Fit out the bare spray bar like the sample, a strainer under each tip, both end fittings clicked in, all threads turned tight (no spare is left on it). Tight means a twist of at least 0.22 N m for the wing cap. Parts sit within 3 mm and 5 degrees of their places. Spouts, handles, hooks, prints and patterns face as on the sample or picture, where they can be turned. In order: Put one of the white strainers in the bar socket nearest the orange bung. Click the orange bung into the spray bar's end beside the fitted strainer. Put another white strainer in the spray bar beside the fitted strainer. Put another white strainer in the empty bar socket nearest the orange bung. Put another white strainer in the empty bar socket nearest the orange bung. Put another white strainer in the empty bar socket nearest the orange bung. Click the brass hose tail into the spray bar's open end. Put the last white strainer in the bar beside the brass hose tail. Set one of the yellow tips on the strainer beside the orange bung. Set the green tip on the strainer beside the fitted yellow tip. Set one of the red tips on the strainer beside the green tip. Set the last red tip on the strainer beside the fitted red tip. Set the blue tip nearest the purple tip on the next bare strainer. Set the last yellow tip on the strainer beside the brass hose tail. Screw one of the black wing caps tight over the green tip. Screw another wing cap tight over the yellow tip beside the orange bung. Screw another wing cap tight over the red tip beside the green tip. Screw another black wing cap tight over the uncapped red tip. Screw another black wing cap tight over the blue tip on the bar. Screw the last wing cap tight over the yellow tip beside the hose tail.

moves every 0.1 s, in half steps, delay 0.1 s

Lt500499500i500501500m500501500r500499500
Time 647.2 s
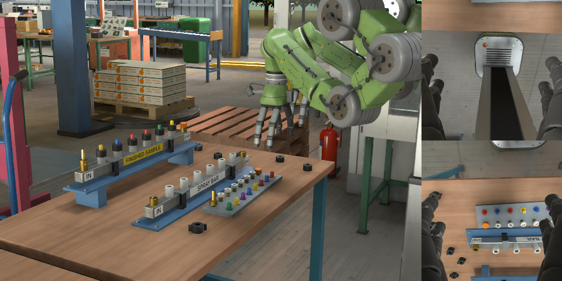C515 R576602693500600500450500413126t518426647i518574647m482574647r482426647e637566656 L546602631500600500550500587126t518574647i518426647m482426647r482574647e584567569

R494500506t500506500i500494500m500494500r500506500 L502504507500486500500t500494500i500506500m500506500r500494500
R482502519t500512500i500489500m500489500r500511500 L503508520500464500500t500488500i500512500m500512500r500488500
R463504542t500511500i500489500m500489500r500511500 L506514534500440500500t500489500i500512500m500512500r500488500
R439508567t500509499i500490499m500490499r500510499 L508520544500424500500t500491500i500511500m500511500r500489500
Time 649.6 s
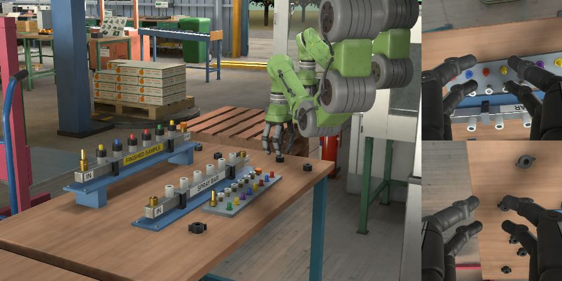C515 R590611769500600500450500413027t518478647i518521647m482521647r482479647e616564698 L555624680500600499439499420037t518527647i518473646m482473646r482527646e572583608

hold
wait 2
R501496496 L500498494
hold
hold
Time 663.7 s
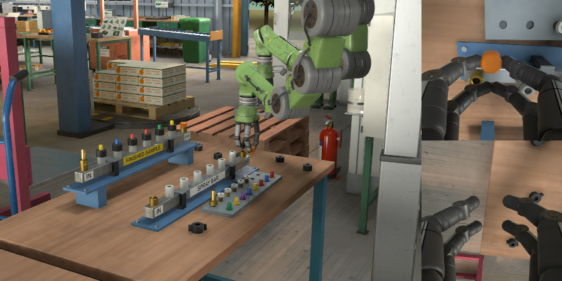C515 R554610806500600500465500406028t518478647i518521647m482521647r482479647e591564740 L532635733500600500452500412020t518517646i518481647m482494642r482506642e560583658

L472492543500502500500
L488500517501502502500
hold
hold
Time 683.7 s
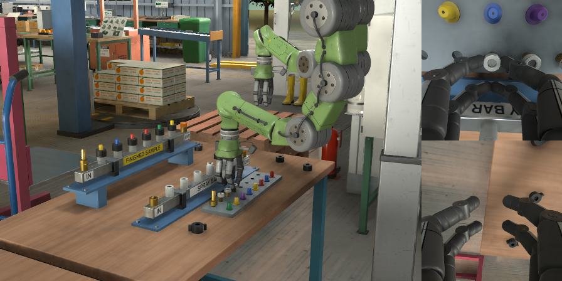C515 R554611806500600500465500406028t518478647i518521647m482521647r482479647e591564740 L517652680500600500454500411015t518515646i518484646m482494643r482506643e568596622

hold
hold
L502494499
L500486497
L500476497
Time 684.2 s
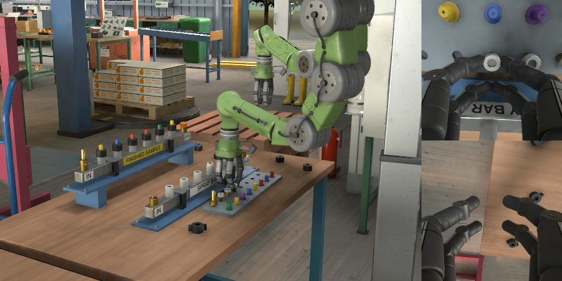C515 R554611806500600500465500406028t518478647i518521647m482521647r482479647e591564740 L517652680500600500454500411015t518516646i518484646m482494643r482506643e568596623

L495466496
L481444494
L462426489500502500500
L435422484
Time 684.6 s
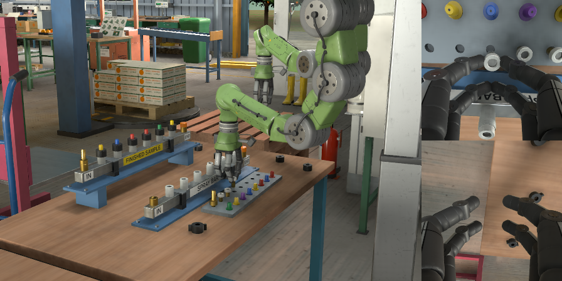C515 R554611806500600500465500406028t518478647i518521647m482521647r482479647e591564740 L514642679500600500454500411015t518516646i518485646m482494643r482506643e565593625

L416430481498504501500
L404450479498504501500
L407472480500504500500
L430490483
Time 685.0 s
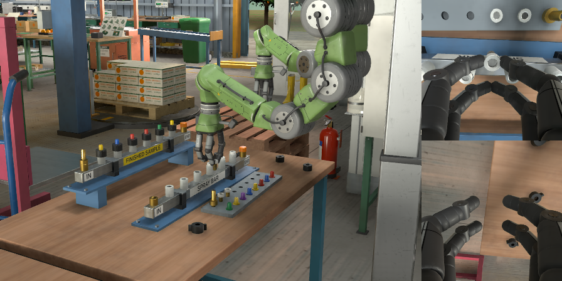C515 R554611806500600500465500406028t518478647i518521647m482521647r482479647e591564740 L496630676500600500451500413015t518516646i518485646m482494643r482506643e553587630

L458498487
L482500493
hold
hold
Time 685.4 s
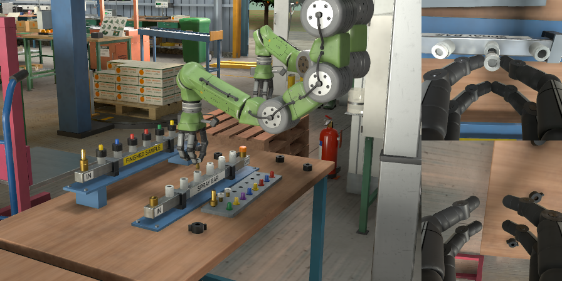C515 R554611806500600500465500406028t518478647i518521647m482521647r482479647e591564740 L488630674501600500451500413015t518516646i518485646m482494643r482506643e550586631

hold
hold
Li499517493
L500504497
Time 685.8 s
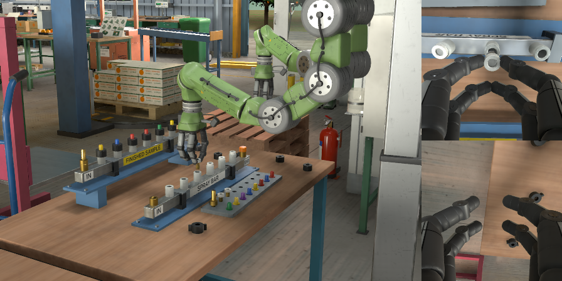C515 R554611806500600500465500406028t518478647i518521647m482521647r482479647e591564740 L488630674500600500451500413015t518516646i518485646m482494643r482506643e550586631

L499512496
L500522497i499517493
L500528497i499517493
L503530498500502500500i499517493
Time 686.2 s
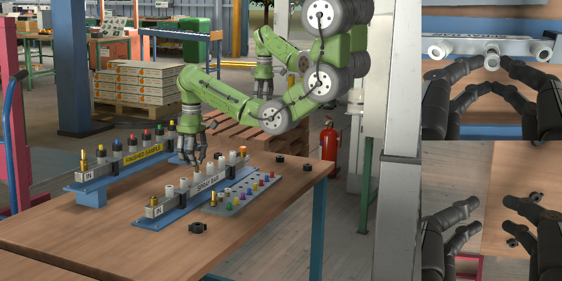C515 R554611806500600500465500406028t518478647i518521647m482521647r482479647e591564740 L487632674500600500451500413015t518516646i518485646m482494643r482506643e550587631

L503528498i499517493
L502518499i499517493
L502508499i499517493
Li499517494
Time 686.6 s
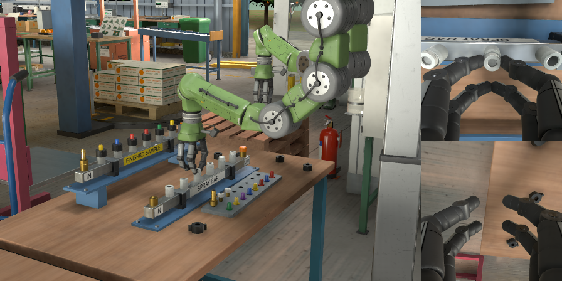C515 R554611806500600500465500406028t518478647i518521647m482521647r482479647e591564740 L488638674500600500450500413015t518516646i518485646m482494643r482506643e550589631

Li498517494
Li498517494
Lt500494498i499509497m500504498r500496498
L502502496t500501500i500501500m500501500r500499500
Li500499500m500499500r500501500
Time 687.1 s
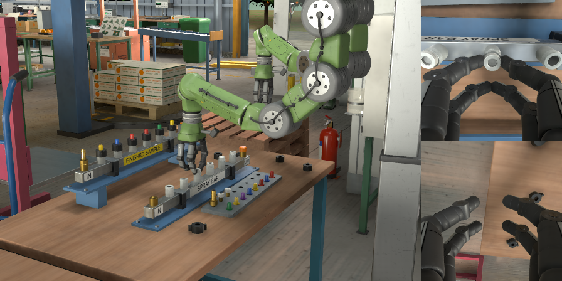C515 R554611806500600500465500406028t518478647i518521647m482521647r482479647e591564740 L488638674500600500450500414016t518516646i518484646m482494643r482506643e550589631

L502500496t500501500i500498500m500498500r500502500
Lt500502500i500498500m500498500r500502500
Lt500503500i500498500m500497500r500503500
Lt500509500i500491500m500487502r500513502
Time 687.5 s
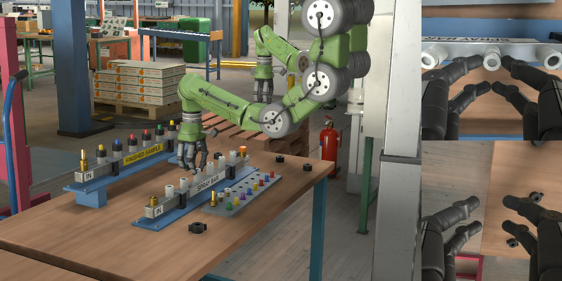C515 R554611806500600500465500406028t518478647i518521647m482521647r482479647e591564740 L488638674500600500450500413021t518518647i518482647m482491644r482508644e550589631

Li500489499m500484502r500516502
Li500493500m500486502r500514502
Lr500509501
L502492499m500496501
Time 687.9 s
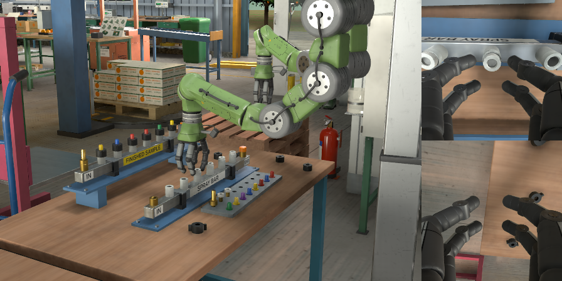C515 R554611806500600500465500406028t518478647i518521647m482521647r482479647e591564740 L488638674500600500450500413038t518527647i518473646m482476646r482523646e551589631

L502482499i500501500
L505472496
L512468496m500499500
L538478491500498500500
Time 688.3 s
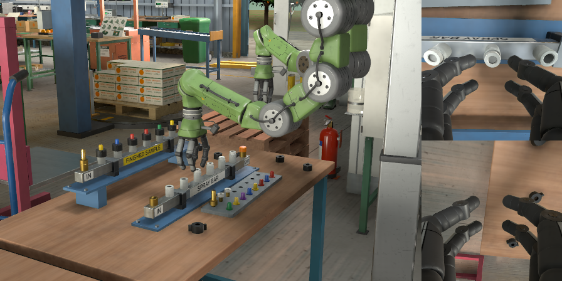C515 R554611806500600500465500406028t518478647i518521647m482521647r482479647e591564740 L488634674500600500450500413038t518527647i518473647m482474647r482526646e551588631

L577498482500496500500
L595528476500494500500
L590558480
L568568484500496500500
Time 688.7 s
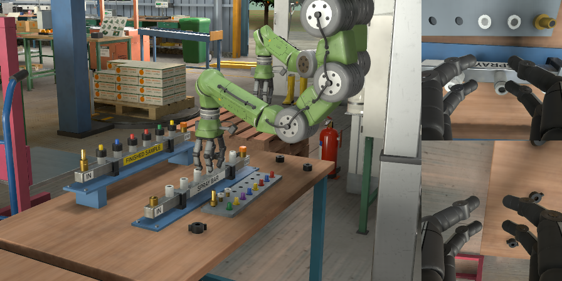C515 R554611806500600500465500406028t518478647i518521647m482521647r482479647e591564740 L503636671499600500453500412038t518527647i518473647m482473646r482526646e561591625

L540554490
L519532496
L508514497
hold
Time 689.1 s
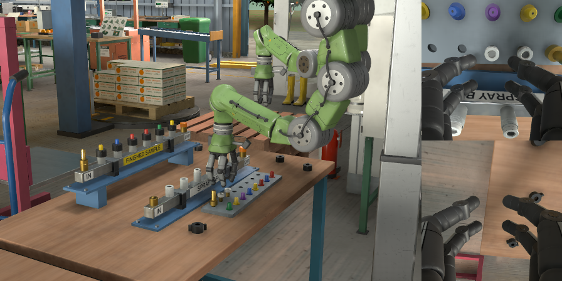C515 R554611806500600500465500406028t518478647i518521647m482521647r482479647e591564741 L511646669499600500454500411038t518527647i518473647m482473646r482526646e569595620

hold
hold
L500514497t500495500i500505500m500505500r500496500
L500530497
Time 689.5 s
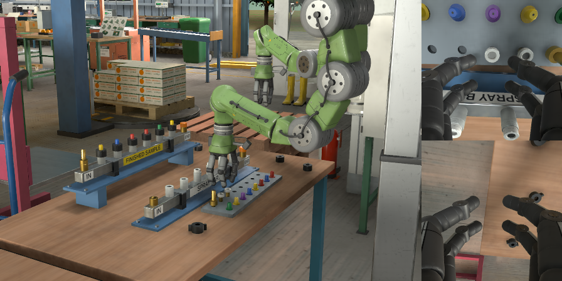C515 R554610806500600500465500406028t518478647i518521647m482521647r482479647e591564740 L511646669499600500454500411037t518527647i518473647m482473646r482526646e569595619

L500532497t500495500i500505500m500505500r500496500
L500524497t500495500i500505500m500505500r500496500
L502512499t500495500i500505500m500505500r500496500
Lt500495500i500505500m500505500r500496500
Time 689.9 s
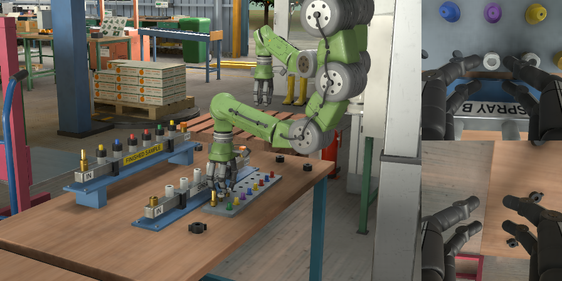C515 R554611806500600500465500406028t518478647i518521647m482521647r482479647e591564741 L511652669500600500454500411024t518520647i518480647m482480647r482521646e570597619

Lt500495500i500505500m500505500r500496500
Lt500498500i500502500m500505500r500496500
Lt500501500i500500499m500505500r500496501
L500500497i500500499m500505500r500496500
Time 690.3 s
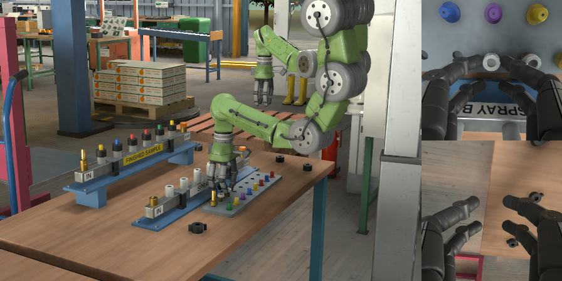C515 R554611806500600500465500406028t518478647i518521647m482521647r482479647e591564740 L511652669499600500454500411019t518517647i518482647m482486647r482516646e570597619

Lr500495500
Lt500498499i500502499m500501499r500498499
Lt500493497i500508497m500506497r500493497
Lt500489496i500514495m500512494r500488495
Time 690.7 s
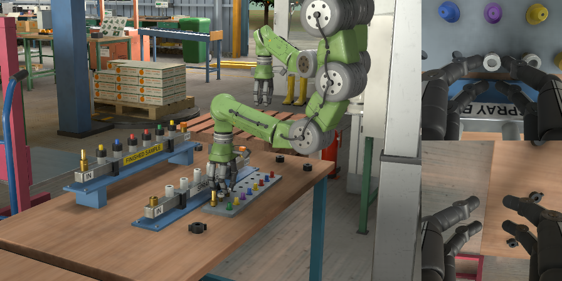C515 R554611806500600500465500406028t518478647i518521647m482521647r482479647e591564741 L511652669499600500454500411019t518517647i518482646m482490646r482512646e570597619

Lt500488496i500517494m500514494r500486494
Lr500490496
hold
hold
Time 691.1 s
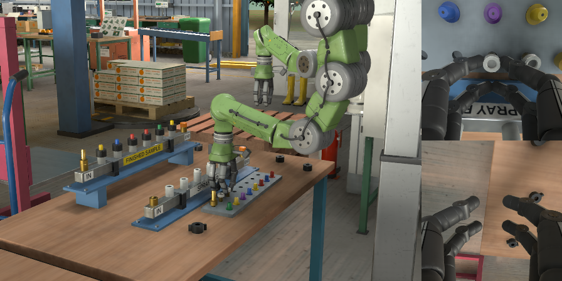C515 R554611806500600500465500406028t518478647i518521647m482521647r482479647e591564741 L511652669499600500454500411015t518515646i518484646m482495644r482507644e570597619

L500492497
L500486497
L499476496
L494464495
L473440488
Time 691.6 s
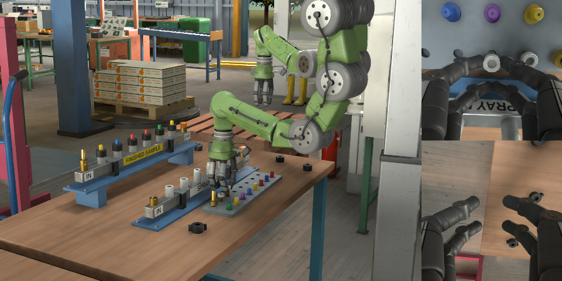C515 R554611806500600500465500406028t518478647i518521647m482521647r482479647e591564741 L511650669499600500454500411015t518515646i518484646m482495644r482507644e570596619

L447422480499502498500
L423422470499504498500
L402434463
L396456458500504500500
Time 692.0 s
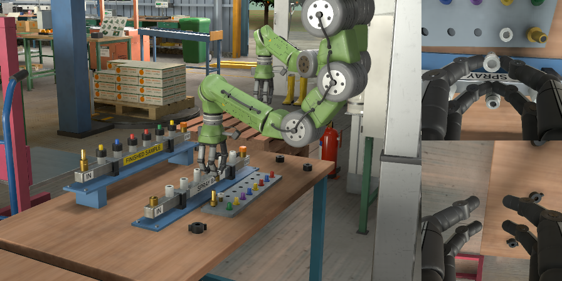C515 R554611806500600500465500406028t518478647i518521647m482521647r482479647e591564741 L501636665500600500452500412015t518515646i518484646m482495644r482507644e563592623

L400476460
L426490471
L453498480498502501500
L480500490
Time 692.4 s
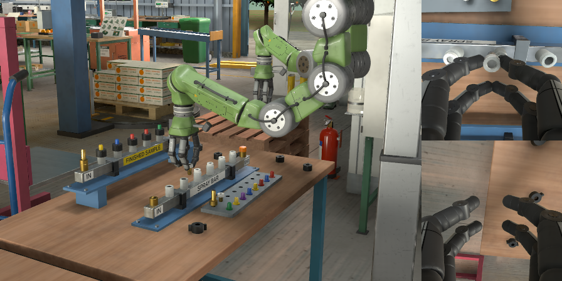C515 R554611806500600500465500406028t518478647i518521647m482521647r482479647e591564740 L479629658501600500451500413015t518515646i518484646m482495644r482507644e547586626

hold
L503498498501500502500
hold
hold
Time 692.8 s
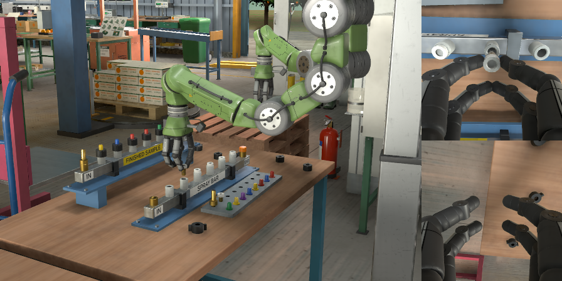C515 R554611806500600500465500406028t518478647i518521647m482521647r482479647e591564740 L478629657500600500450500413015t518515646i518484646m482495644r482507644e546586626

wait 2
L502500499
hold
L502498499
hold
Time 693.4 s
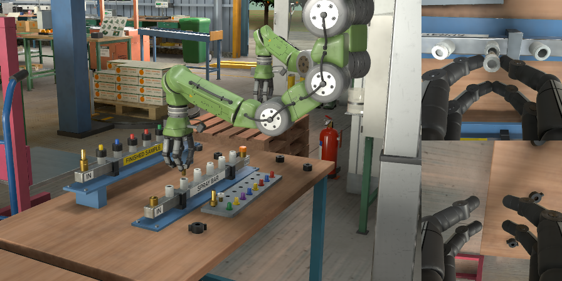C515 R554611806500600500465500406028t518478647i518521647m482521647r482479647e591564740 L478630657500600500450500413015t518515646i518484646m482495644r482507644e547586626

hold
hold
L500510497
L500520497
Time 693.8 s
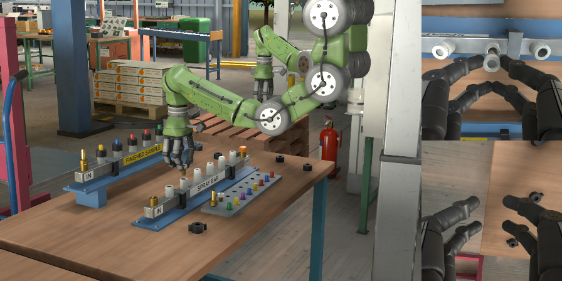C515 R554611806500600500465500406028t518478647i518521647m482521647r482479647e591564740 L478630657500600500450500413015t518515646i518484646m482495644r482507644e547586626

L502526496
L502528496
L502528496
L503524498
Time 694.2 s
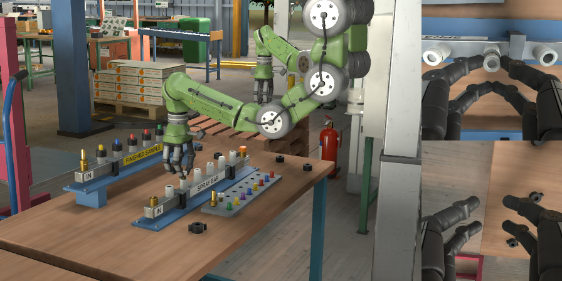C515 R554611806500600500465500406028t518478647i518521647m482521647r482479647e591564740 L478636657500600500450500413015t518515646i518484646m482495644r482507644e547588626

L503514498
hold
hold
Lt500492497i500512496m500507497r500493497
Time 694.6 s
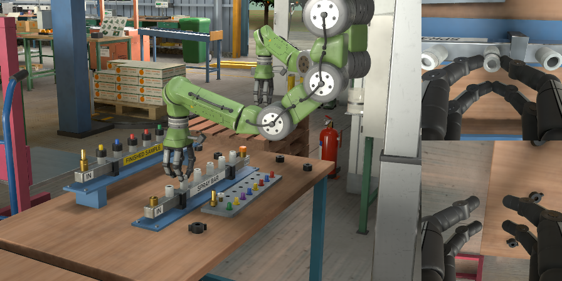C515 R554611806500600500465500406028t518478647i518521647m482521647r482479647e591564740 L478638657500600500450500413015t518515646i518484646m482495644r482507644e548589626

L502500499t500497499i500504499m500502499r500498499
Lt500501500i500499500m500499500r500501500
Lt500501500i500499500m500499500r500501500
Lt500502500i500498500m500498500r500502500
Lt500502500i500498500m500498500r500502500
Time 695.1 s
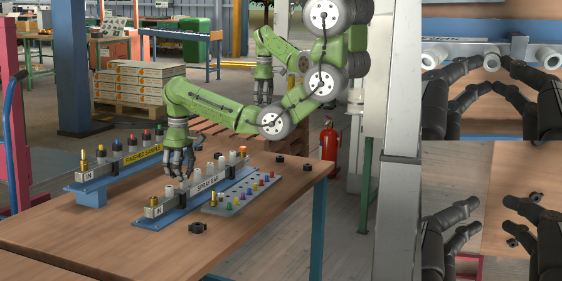C515 R554611806500600500465500406028t518478647i518521647m482521647r482479647e591564740 L478638657500600500450500413019t518517647i518482646m482494644r482508644e548589626

Lt500505500i500494500m500492501r500508501
Lt500511500i500490500m500483502r500515502
Lt500508500i500492500m500484502r500514502
Lt500504500i500497500m500488501r500510501
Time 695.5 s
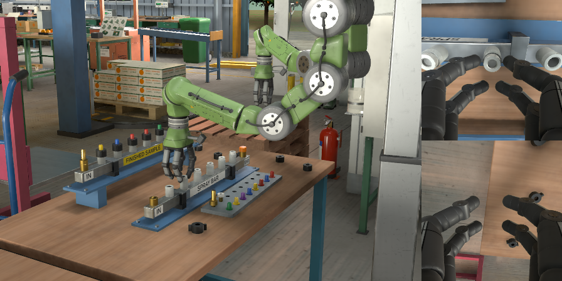C515 R554611806500600500465500406028t518478647i518521647m482521647r482479647e591564740 L478638657500600500450500413030t518523647i518477646m482486645r482516645e548589626

L500496497t500499500
L500486497
L503476498
L508472497r500501500
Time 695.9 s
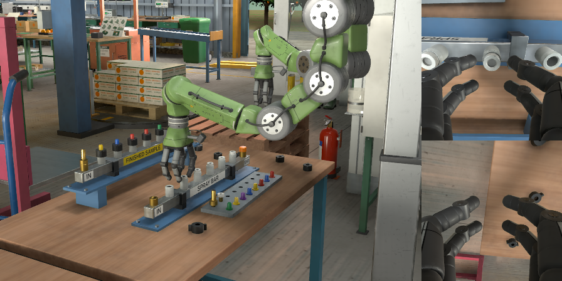C515 R554611806500600500465500406028t518478647i518521647m482521647r482479647e591564740 L478637657500600500450500413037t518527647i518473646m482474646r482525646e548588626

L517472492
L544486479500498500500
L572502469500496500500
L585522464500496500500e578518467
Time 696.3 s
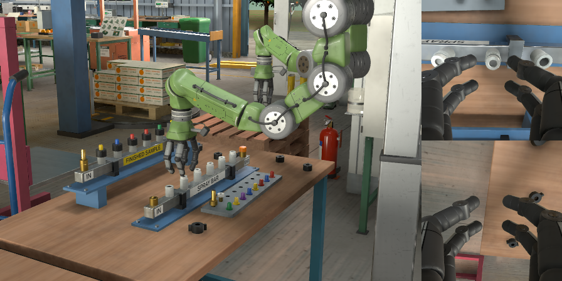C515 R554611806500600500465500406028t518478647i518521647m482521647r482479647e591564740 L484632654500600500451500413037t518526647i518474646m482474646r482526646e555589623

L582534466500496500500e578518467
L561534474499496498500e556514475
L538526484e534510485
L514512492e514504495
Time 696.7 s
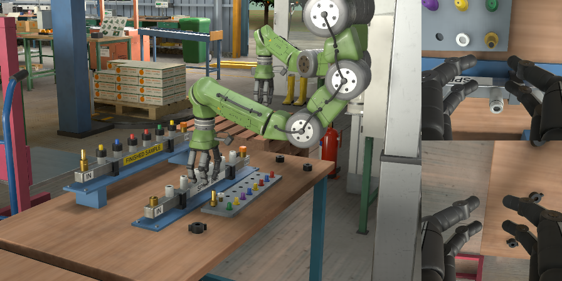C515 R554610806500600500465500406028t518478647i518521647m482521647r482479647e591564740 L498638649499600500453500412037t518526647i518474646m482474646r482526646e567592617

L505504496e503500498
Le500498500
hold
L502500499t500497500i500502500m500502500r500498500
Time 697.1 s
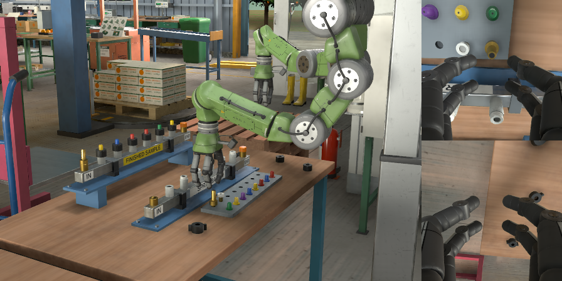C515 R554611806500600500465500406028t518478647i518521647m482521647r482479647e591564741 L500639648500600500453500411037t518526647i518474646m482474646r482526646e569592617

L502512499t500495500i500504500m500504500r500495500
L502528499t500495500
L500540497t500495500i500504500m500504500r500495500
L500542497t500495500i500504500m500504500r500495500
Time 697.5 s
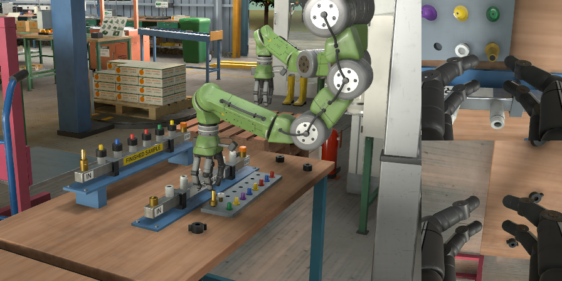C515 R554610806500600500465500406028t518478647i518521647m482521647r482479647e591564740 L500642648500600499453500412029t518522647i518477646m482477646r482523646e569593617

L502536499t500495500i500504500m500504500r500496500
L502528499t500495500i500504500m500504500r500495500
L502514499t500495500i500504500m500504500r500495500
Lt500495500i500504500m500504500
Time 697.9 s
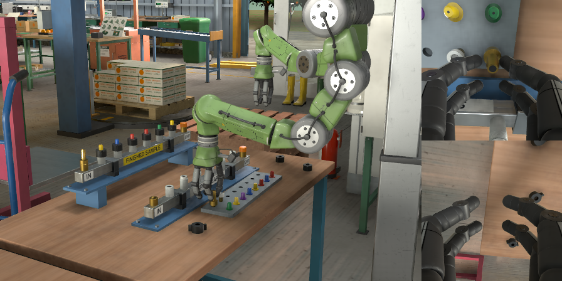C515 R554611806500600500465500406028t518478647i518521647m482521647r482479647e591564740 L500651648500600499453500412017t518515647i518482646m482482646r482517646e570595616

Lt500495500i500504500m500504500r500495500
L500500497t500497500i500504500m500504500r500495500
Lt500500499i500499500m500504500r500495500
Lt500500499i500499500m500504500r500495500
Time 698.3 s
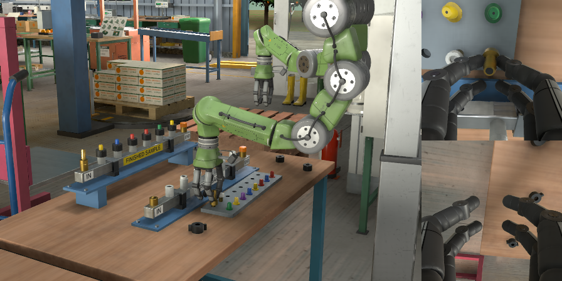C515 R554610806500600500465500406028t518478647i518521647m482521647r482479647e591564740 L500651648500600500453500412011t518512647i518484647m482486646r482512647e570595616

Lm500504500r500495500
Lm500504500r500495500
Lm500504500
Lm500504500
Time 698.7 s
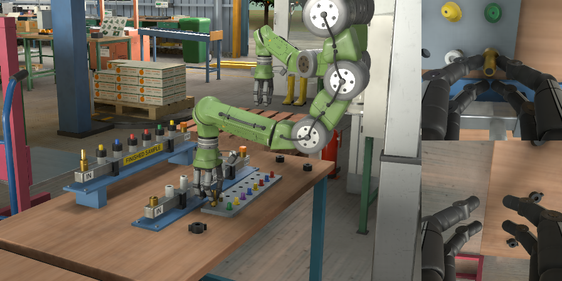C515 R554611806500600500465500406028t518478647i518521647m482521647r482479647e591564741 L500651648500600500453500412013t518512647i518483647m482491646r482506647e570595616

Lm500505500
Lt500497499i500505499m500504498r500494498
Lt500493497i500511496m500510495r500488494
Lt500489495i500517493m500515491r500482490
Lt500489495r500483491
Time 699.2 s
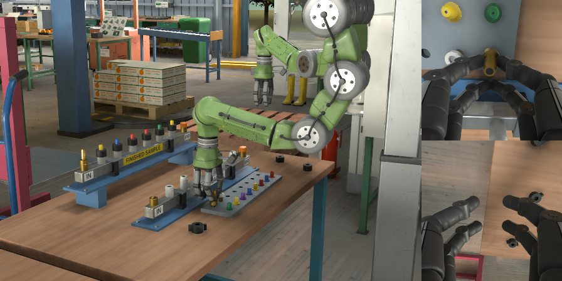C515 R554611806500600500465500406028t518478647i518521647m482521647r482479647e591564740 L500651648500600500453500412010t518511646i518485646m482493646r482504647e570595616

Lm500515492
Lm500515493
hold
L502498499
L502492499
L500486497
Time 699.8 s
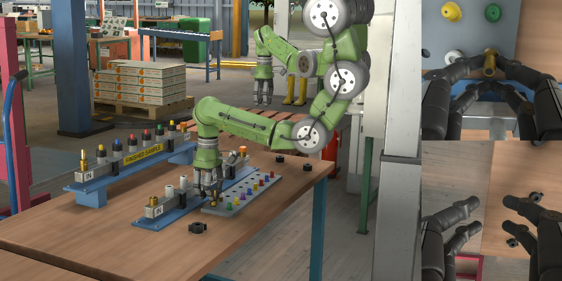C515 R554611806500600500465500406028t518478647i518521647m482521647r482479647e591564740 L500651648500600500453500412009t518510646i518485646m482493646r482504646e570595616

L499476498
L494466499
L477444502
L456422505
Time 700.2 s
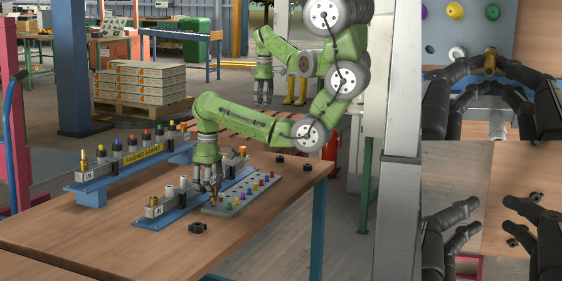C515 R554611806500600500465500406028t518478647i518521647m482521647r482479647e591564740 L499645648500600500453500412009t518510646i518485646m482493646r482504646e568593617

L433412508
L418418507500502500500
L409444488
L408474461500502500500
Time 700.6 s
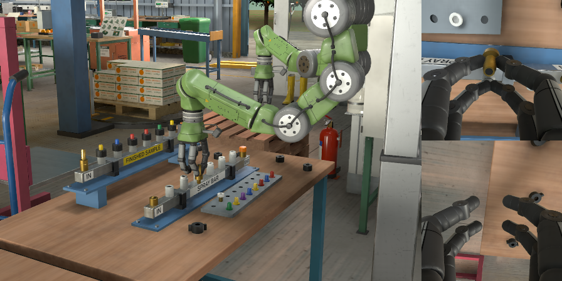C515 R554611806500600500465500406028t518478647i518521647m482521647r482479647e591564741 L484628650500600500453500412009t518510646i518485646m482493646r482504646e551586623

L414496429500504500500
L426508408
L435514404501502502500
L444516412501502502500
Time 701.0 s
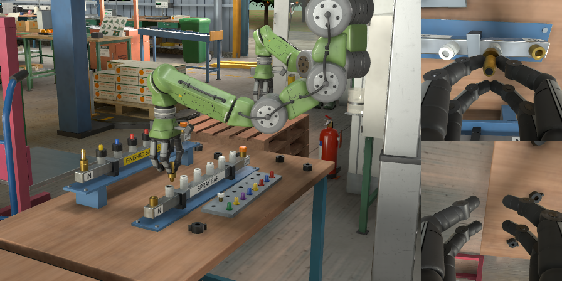C515 R554611806500600500465500406028t518478647i518521647m482521647r482479647e591564740 L467628635501600500451500413009t518510646i518485646m482493646r482504646e539582620

L460514437
L476510461
L491506482
L500502493
